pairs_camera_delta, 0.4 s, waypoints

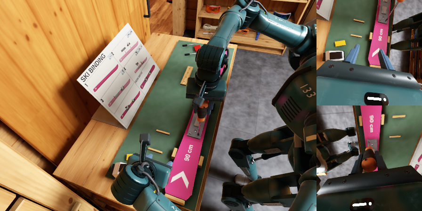R 147 14 661, 7 65 76, -98 -10 17, 33. L 4 172 606, 30 5 95, 92 26 -30, 56. Base. Camera 745, -7 -63 -77

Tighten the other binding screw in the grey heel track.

R: position x=+0 y=+2 z=+2 rotation rx=+3.6 ry=+32.1 rz=+39.1 grip=-33 | L: position x=+0 y=+0 z=+0 | base forward=+0 left=+0 turn_left=+0.0
